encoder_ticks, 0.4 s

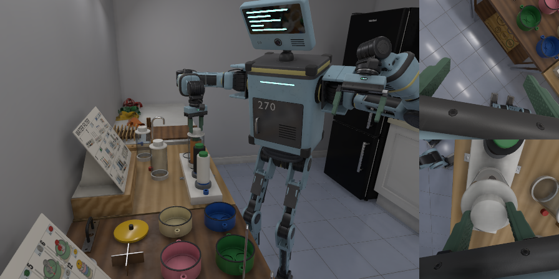R joints 101 73 -91 131 -91 89 164, 330 -314 246, -1 1 -100, 96 -26 -1, 49. L joints 79 71 -27 122 -93 110 -138, 396 392 456, 44 -1 -90, 0 -100 1, 110. Torso joints 501. Base. Camera 1313 535 654, -75 -58 -33, -62 79 1
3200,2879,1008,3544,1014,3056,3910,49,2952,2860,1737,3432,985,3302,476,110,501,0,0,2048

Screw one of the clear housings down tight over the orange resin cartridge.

3185,2874,1022,3540,1011,3062,3584,60,2952,2860,1737,3432,985,3302,476,110,501,0,0,2048
